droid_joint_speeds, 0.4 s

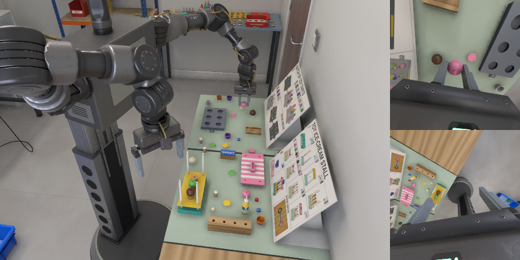R joints 139 36 -126 129 -63 28 -154, 415 -259 436, 0 0 -100, -47 -88 0, 110. L joints 77 77 -119 86 -48 -1 28, 354 625 81, 0 1 -100, -95 -31 0, 33. Torso joints 856. Base. Camera 781 -744 1019, -37 69 -62, 89 46 -2

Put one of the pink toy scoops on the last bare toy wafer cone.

[0.00, 0.00, 0.00, 0.00, 0.00, 0.00, 0.00, 0.00, 0.07, -0.07, 0.15, 0.78, -0.30, -0.44, 0.71, 1.00, 0.001, 0.000, 0.000, 0.000]
